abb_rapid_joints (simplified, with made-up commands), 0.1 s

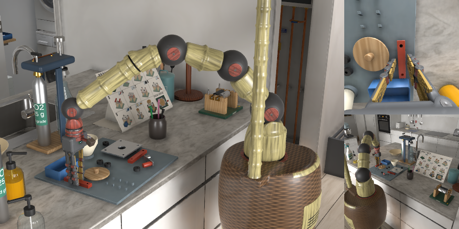R joints -43 39 24 62 0 54 37, 561 501 38, 0 0 -100, -11 99 0, 34. Torso joints 254. Base. Camera -794 1714 990, 56 -75 -36, -80 -60 0
MoveAbsJ [-43.2,38.9,23.7,62.5,0.2,54.2,36.7], v10, fine, tool0;
g_MoveTo 33.6;
Set_torso [253.8];
Set_base [0.0,0.0,0.0];

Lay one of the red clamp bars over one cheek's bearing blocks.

MoveAbsJ [-43.3,39.1,23.7,62.4,0.2,54.4,36.8], v10, fine, tool0;
g_MoveTo 12.6;
